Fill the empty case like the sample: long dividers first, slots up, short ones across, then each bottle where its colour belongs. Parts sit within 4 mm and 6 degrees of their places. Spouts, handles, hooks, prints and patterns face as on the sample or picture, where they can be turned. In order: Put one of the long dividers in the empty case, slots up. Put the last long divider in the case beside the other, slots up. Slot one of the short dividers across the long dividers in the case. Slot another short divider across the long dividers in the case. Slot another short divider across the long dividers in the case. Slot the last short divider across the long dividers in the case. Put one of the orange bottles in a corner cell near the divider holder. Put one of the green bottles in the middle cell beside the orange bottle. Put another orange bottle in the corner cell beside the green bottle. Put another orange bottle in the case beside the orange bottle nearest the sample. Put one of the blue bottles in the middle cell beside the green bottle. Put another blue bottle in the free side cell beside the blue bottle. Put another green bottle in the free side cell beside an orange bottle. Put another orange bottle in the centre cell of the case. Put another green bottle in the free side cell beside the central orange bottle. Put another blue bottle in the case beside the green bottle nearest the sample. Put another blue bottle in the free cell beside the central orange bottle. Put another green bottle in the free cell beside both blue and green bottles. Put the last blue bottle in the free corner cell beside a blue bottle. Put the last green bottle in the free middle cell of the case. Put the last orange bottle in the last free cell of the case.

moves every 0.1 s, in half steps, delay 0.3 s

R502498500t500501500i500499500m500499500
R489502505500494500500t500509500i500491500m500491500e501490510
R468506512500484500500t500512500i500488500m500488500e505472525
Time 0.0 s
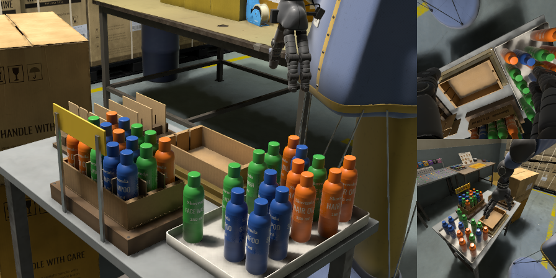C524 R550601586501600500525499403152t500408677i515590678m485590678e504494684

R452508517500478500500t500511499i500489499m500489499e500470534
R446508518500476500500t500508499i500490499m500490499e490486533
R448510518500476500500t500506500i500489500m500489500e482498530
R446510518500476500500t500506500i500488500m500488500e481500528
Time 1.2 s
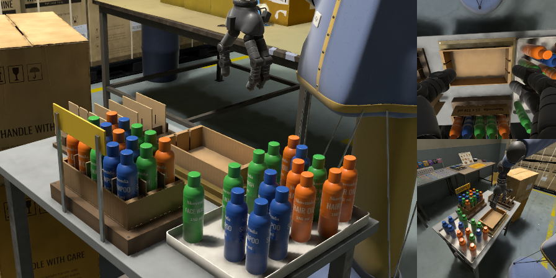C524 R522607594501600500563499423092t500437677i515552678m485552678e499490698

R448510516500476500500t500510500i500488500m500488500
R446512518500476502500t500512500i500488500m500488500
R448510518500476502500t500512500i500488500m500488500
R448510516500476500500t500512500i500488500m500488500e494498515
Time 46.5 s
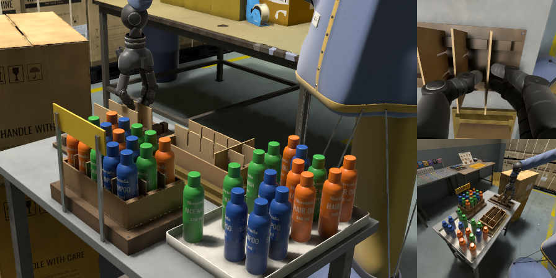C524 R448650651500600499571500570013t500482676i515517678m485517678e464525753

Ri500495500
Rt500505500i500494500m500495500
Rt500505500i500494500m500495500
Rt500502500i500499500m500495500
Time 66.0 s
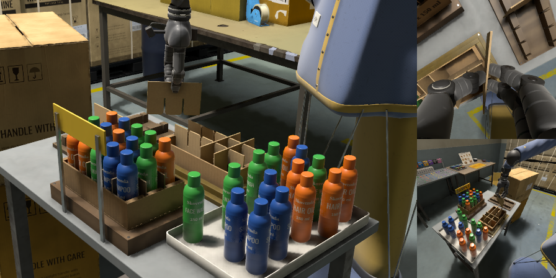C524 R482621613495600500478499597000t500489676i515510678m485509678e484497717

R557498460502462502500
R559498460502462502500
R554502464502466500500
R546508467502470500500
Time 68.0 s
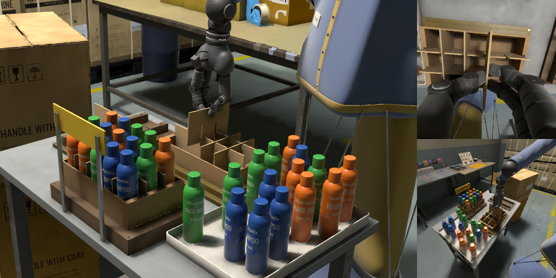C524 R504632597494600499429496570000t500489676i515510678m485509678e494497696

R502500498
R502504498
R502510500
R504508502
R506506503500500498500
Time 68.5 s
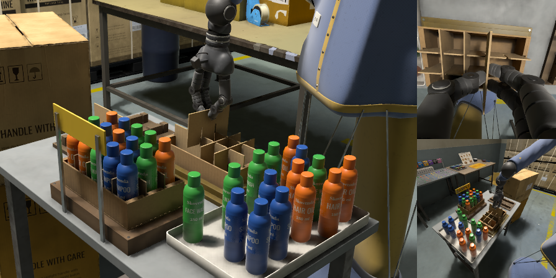C524 R504633597494600499429496570000t500489676i515510678m485509678e494498696

R504504500502500496500
R500504498505500494500
R498506498507500495500
R498508498
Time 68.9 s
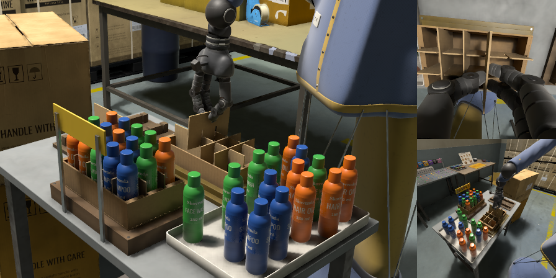C524 R505634597495600499429497570000t500489676i515510678m485509678e493499695

R502506498
hold
hold
hold
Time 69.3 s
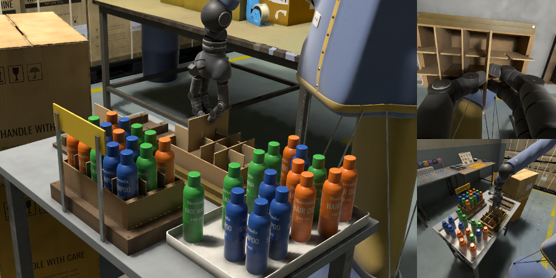C524 R504636597497600502428496570000t500489676i515510678m485509678e493501693

hold
hold
R502498502
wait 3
R500506498500500498500
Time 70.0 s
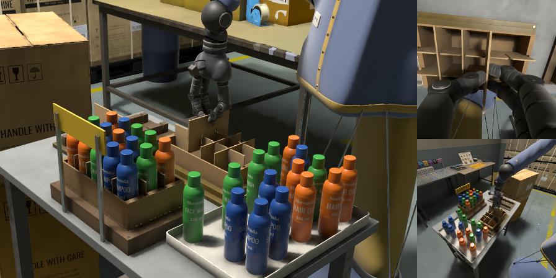C524 R504636597497600502428496570000t500489676i515510677m485509678e493501693

R500512498502500498500
R498516498502500498500
R500518498
R500520498500502498500
R502518500
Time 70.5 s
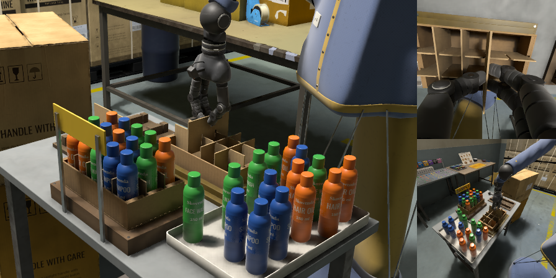C524 R504638597498600503428497570000t500489676i515510677m485509678e493502693

R502510500500500500500
hold
hold
Rt500509496i500492497m500492497
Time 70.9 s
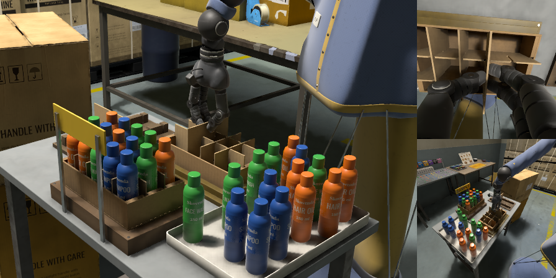C524 R504642596499600503429497570000t500489676i515510677m485509678e491505691

R502496500t500503499i500497499m500497499
Rt500499500i500501500m500501500
R502494500t500498500i500502500m500502500
Rt500497500i500503500m500503500
R502494500t500496500i500504500m500504500
Rt500496500i500505500m500505500
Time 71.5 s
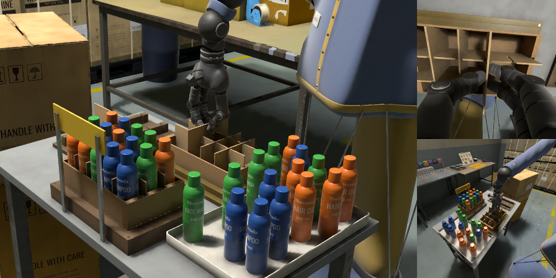C524 R504642596499600503429497570001t500488677i515511678m485511678e492505691

R500494500t500497500
R500484500498502500500t500498500
R502472500496502498500
R502466502494502497500
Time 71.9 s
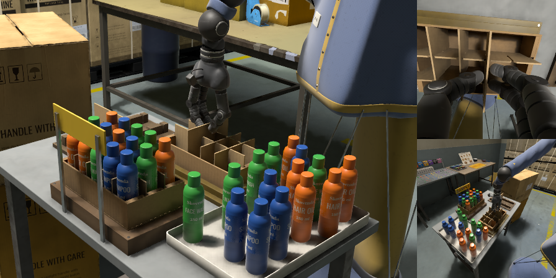C524 R504641596499600503429497570009t500483677i515516678m485515678e492505691

R504470502494502497500
R502484500
R502494498
hold
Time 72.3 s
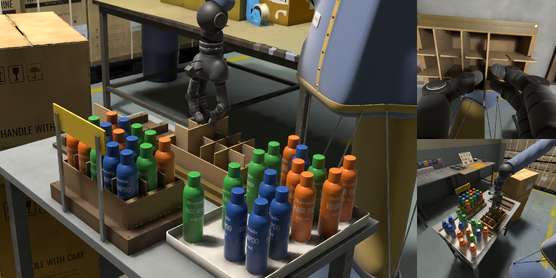C524 R503636596500600500430500571012t500482677i515517678m485516678e491503695

hold
Rt500504500i500496500m500495500
R502500500t500505500m500494500
R502502500t500505500i500495500m500494500
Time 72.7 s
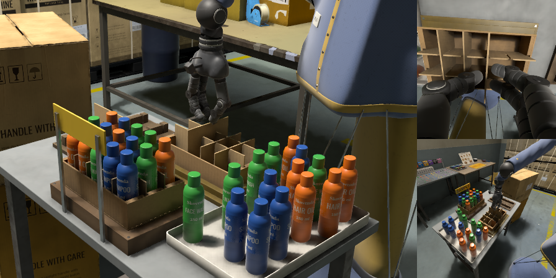C524 R504635596501600500430501571012t500482677i515517678m485517678e490502697

Rt500505500i500495500m500494499
R500500502t500505500i500495500m500495499
R500502504t500504500i500495500
R500506504t500502499i500499499
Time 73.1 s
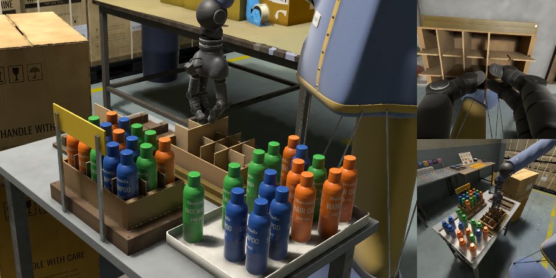C524 R504635596501600500430501571002t500487677i515513678m485511678e490502696

R502512502t500506497i500496498m500495498
R502520500t500510495i500493497m500492497
R502526500t500512495i500491497m500490496e497514490
R502528500t500507497i500495498m500493497
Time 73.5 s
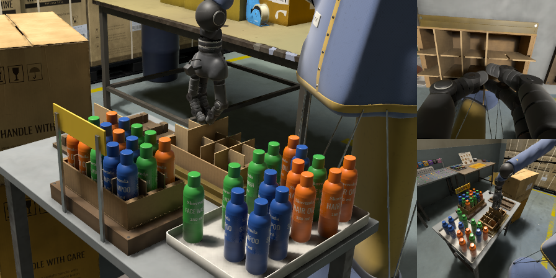C524 R503636597501600500430501571000t500491676i515508677m485507678e490503697

R502526500500500502500t500504498i500498499m500496498
R502524500m500496499
R500520500t500503499i500499500m500497499
R502512500
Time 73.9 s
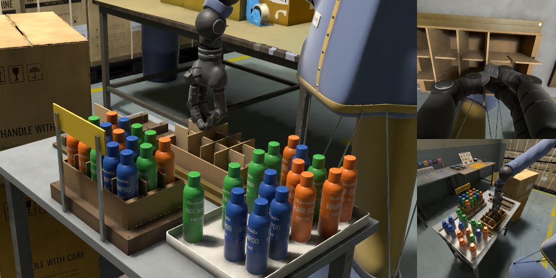C524 R503642597501600500430501571000t500494675i515506677m485505677e489505695

Rt500502500i500499500m500498500
R502508500
hold
hold
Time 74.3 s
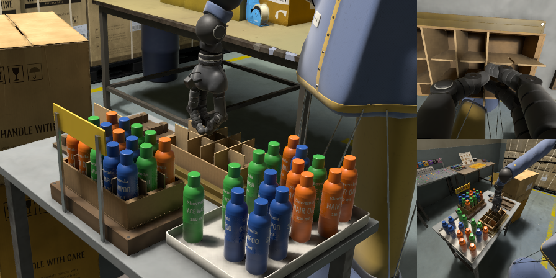C524 R503644597500600499430501571000t500494675i515506677m485505677e488507694

R502476500t500501500i500500499m500499500
R500446502500504500500t500496500i500504500m500504500
R487436509500516500500t500490501i500509501m500509500
R470446519500530500500t500489501i500510501m500511500
R453466527500538500500i500507501
R440480531500540500500
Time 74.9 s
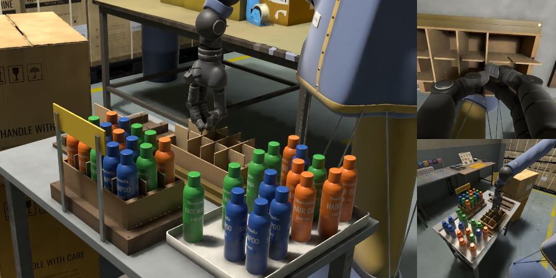C524 R503640597501600500431501572000t500493676i515507677m485506678e489504696

R436488533500540500500
R434490535502540500500
R432492534502540500500
R430492534500540502500
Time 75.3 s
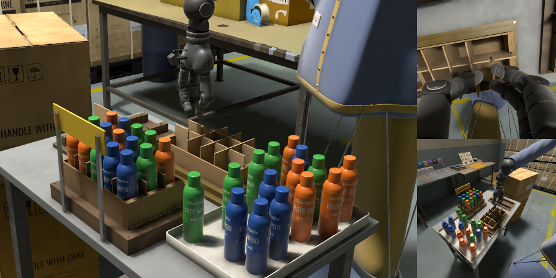C524 R493632602501600499451501587012t500482677i515517678m485517678e486503704

R429496538500540502500
R427498538500540500500e480514534
R427498538502540500500e482514530
R427498538502540502500
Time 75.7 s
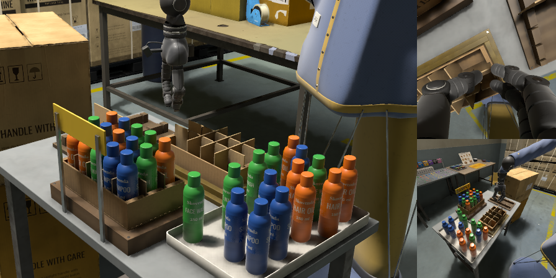C524 R478630609501600499478501598013t500482677i515517678m485517678e481505713

R427498536500540502500
R427500536500538502500
R429502536502538500500
R432504534502540500500
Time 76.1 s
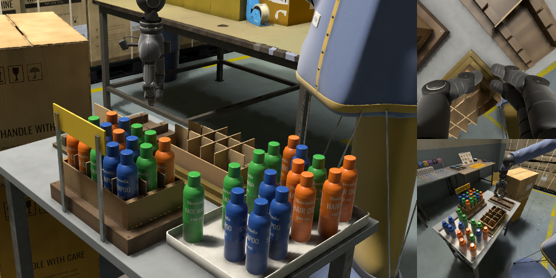C524 R462630617501600500508500600013t500482677i515517678m485517678e476508721

R434506531500540502500
R436510533500540502500
R442514530500538502500
R449520526502538502500
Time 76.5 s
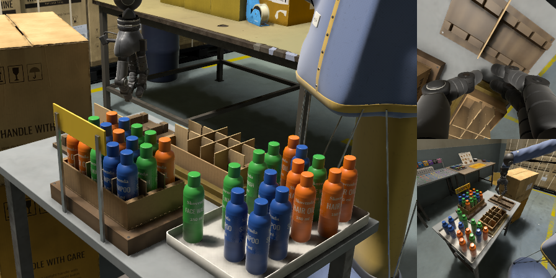C524 R447631625501600499536500593013t500482677i515517678m485517678e472512727

R461528520502536502500
R477534511500530500500
R489520505500518500500e492520499
hold
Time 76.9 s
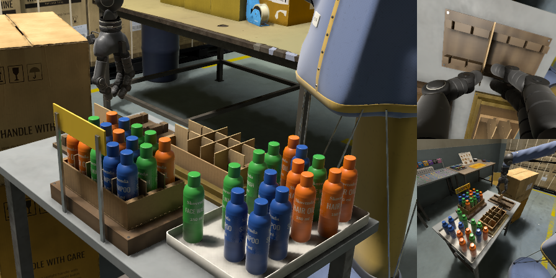C524 R433635631501600499561500579013t500482677i515517678m485517678e469518732

R504496496
hold
hold
hold
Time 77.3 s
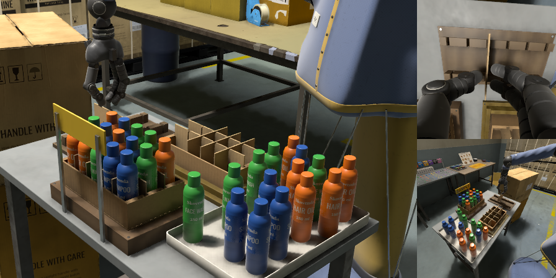C524 R429639633501600499572500570013t500482677i515517678m485517678e467522732

hold
R502496498
hold
hold
hold
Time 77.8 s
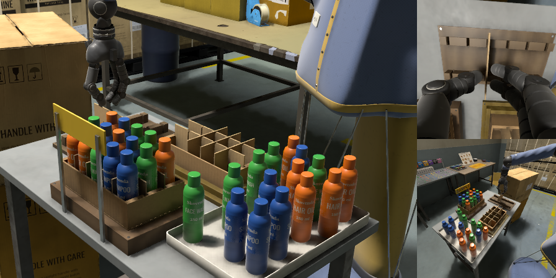C524 R430640633501600499572500570013t500482677i515517678m485517678e467522732

R502520500
R502540500500500502500
R502548500
R502540498
R504524498
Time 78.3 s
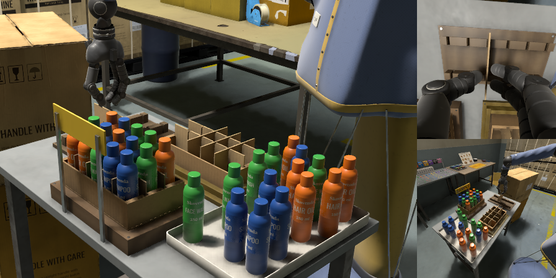C524 R430641633501600499572500570013t500482677i515517678m485517678e467523732

hold
hold
hold
hold
